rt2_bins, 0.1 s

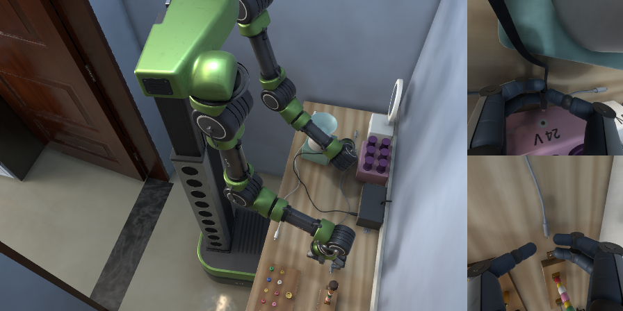R 407 -334 879, 24 -4 -97, 96 -18 24, 23, tips 0 -21 130, 12 19 130, -12 19 131. L 457 147 846, 4 29 -96, 16 94 29, 2, tips 0 9 123, 12 -9 130, -12 -11 131. Base. Camera 282 -830 2318, -17 53 -83, 98 16 -10

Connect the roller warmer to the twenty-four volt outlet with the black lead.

0 128 128 128 128 128 128 208 128 128 128 128 128 128 128 128 128 133 128 129 129 130 129 255 128 128 128 128 128 128 128 128 128 128 128 128
